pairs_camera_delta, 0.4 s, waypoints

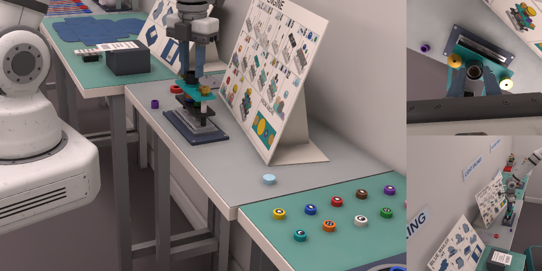R -25 -147 1133, -2 90 43, 82 26 -51, 29. Base. Camera 481, 2 -91 -42

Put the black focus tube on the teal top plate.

position x=+1 y=+0 z=+0 rotation rx=+0.1 ry=-0.2 rz=+0.0 grip=+15 | base forward=-1 left=+0 turn_left=+0.0
